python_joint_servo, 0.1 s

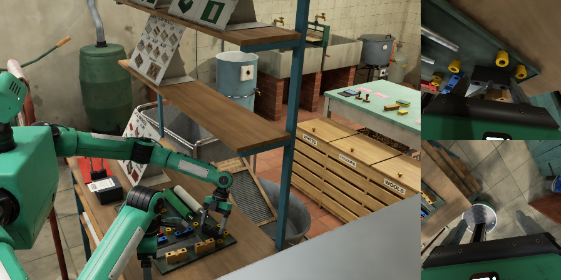R joints 70 53 -52 117 -91 115 -120, 506 -280 1186, 0 0 -100, 0 -100 0, 110. L joints 67 27 -79 48 102 -86 71, 698 230 902, -28 -39 -88, 82 -58 -1, 79. Torso joints 752. Base. Camera 621 -1097 1957, 5 90 -44, 100 -5 0
right.servo_j([1.230, 0.920, -0.903, 2.036, -1.587, 2.010, -2.099])
right.gripper.move(0.110)
left.servo_j([1.177, 0.478, -1.375, 0.833, 1.783, -1.497, 1.236])
left.gripper.move(0.079)
torso.move(0.752)
base.move(0.000, 0.000, 0.000)

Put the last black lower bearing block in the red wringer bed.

right.servo_j([1.230, 0.921, -0.902, 2.036, -1.587, 2.010, -2.099])
left.servo_j([1.186, 0.485, -1.370, 0.849, 1.783, -1.508, 1.249])
left.gripper.move(0.069)
